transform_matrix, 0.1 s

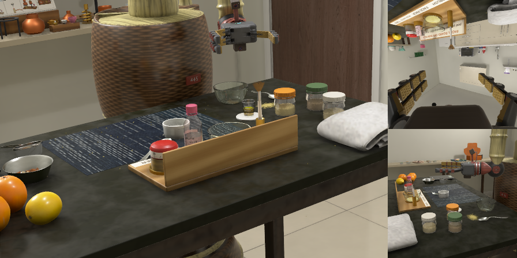R 549 -118 223, 79 -61 0, 61 79 1, 132. Camera 1656 -1291 540, -71 63 -32, 68 73 -6
matrix: 0.005 0.611 0.791 0.549 0.002 0.791 -0.611 -0.118 -1.000 0.005 0.003 0.223; gripper: 0.132

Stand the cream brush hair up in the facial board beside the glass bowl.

done
